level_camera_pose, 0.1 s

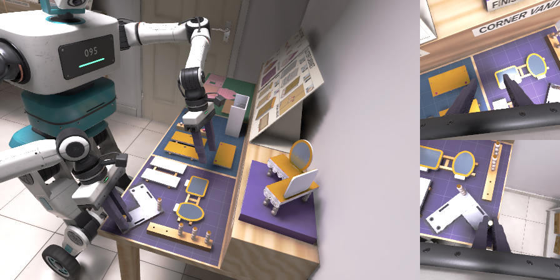R -141 600 404, 39 92 -6, -16 0 -99, 11. L 74 527 643, 32 94 -14, -42 1 -91, 67. Base. Camera 1441, 9 59 80, 99 -15 0
R465650351539592494484500401011 L518632411532594486458501409067 B500500500

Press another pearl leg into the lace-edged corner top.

R465650351538592494484500401000 L519632411532594486458501409067
